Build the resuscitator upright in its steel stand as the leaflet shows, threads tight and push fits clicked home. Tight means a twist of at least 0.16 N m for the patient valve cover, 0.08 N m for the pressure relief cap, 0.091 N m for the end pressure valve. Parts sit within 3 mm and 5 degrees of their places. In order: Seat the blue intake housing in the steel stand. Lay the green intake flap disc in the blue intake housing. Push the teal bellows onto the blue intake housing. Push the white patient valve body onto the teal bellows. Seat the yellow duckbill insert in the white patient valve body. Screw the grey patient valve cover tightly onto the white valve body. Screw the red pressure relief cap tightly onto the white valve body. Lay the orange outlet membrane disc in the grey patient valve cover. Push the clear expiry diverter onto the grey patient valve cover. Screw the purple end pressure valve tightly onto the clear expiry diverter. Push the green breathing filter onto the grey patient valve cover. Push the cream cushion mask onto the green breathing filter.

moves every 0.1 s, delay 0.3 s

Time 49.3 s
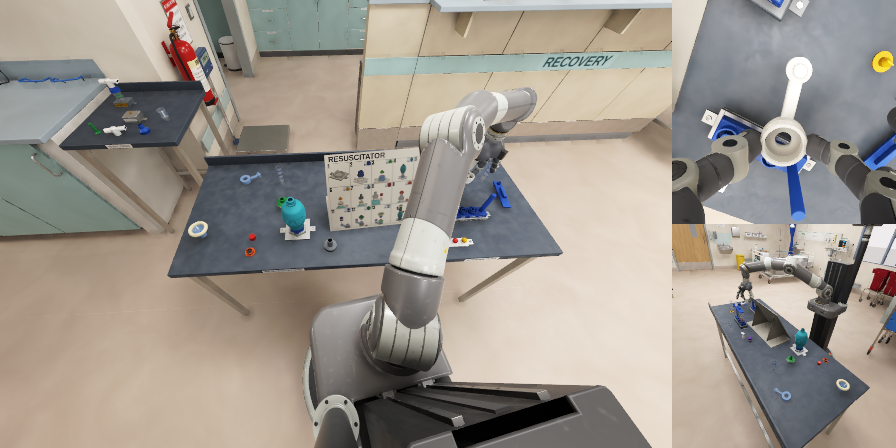C556 R634652417504600502587495549034t500470675i530596675m500527677r470598675e559568349

R469455502499511500500
R466457503499512500500
R464459503500512500500
R462462503500512501500
R460463503499513501500
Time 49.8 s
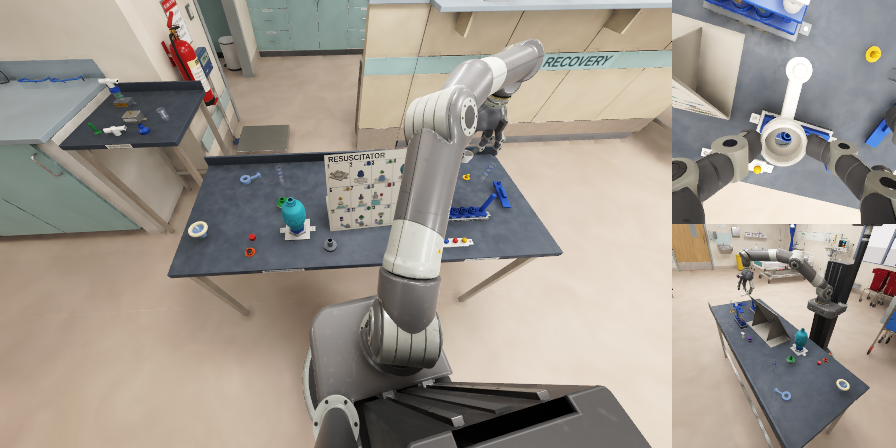C556 R618627418504600501595496530034t500470675i530595676m500527677r470594676e548559345

R458466502499513501500
R456468502500514500500
R454469501500514500500
R453472500499514501500
R453475499499514501500e476495493
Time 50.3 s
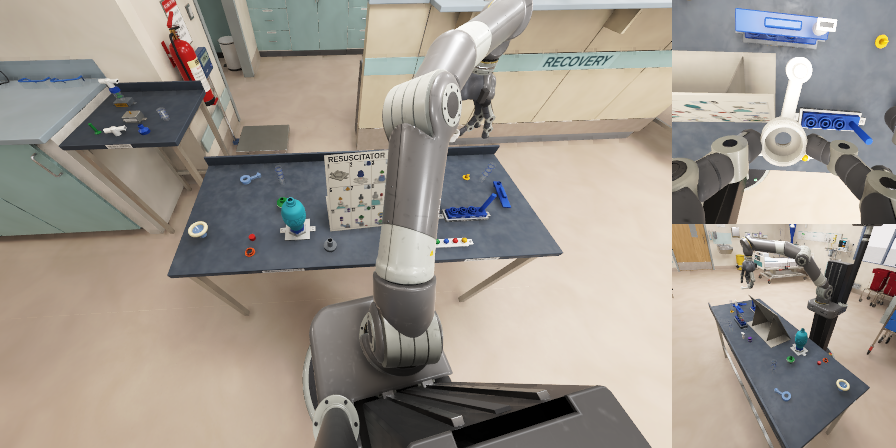C556 R596607419504600501600496505034t500470675i530595676m500527677r470594676e536551339

R451477497499514501500e474495491
R449478495500515501500e474494488
R450480494500515500500e475494487
R449483493499515500500
R448485491499514501500
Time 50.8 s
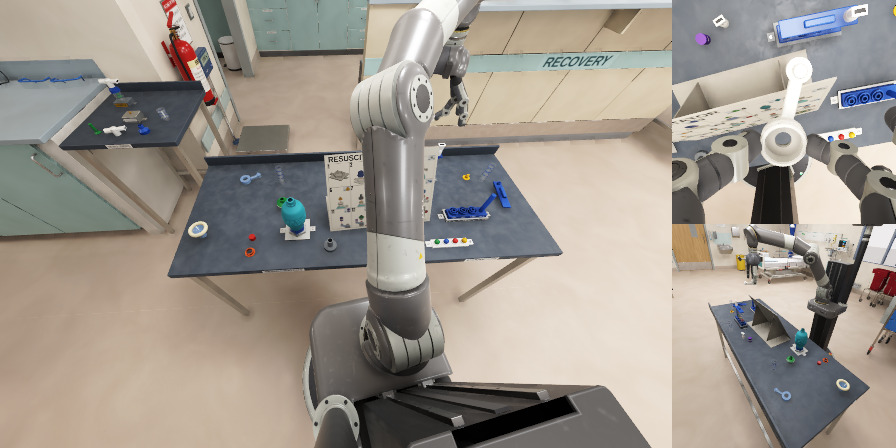C556 R569593418503600500597497477034t500470675i530595676m500527677r470594676e522547333

R448488489499514501500
R449490487500515500500
R449493485500515500500
R448495483499514501500e472498480
R449497482499514501500
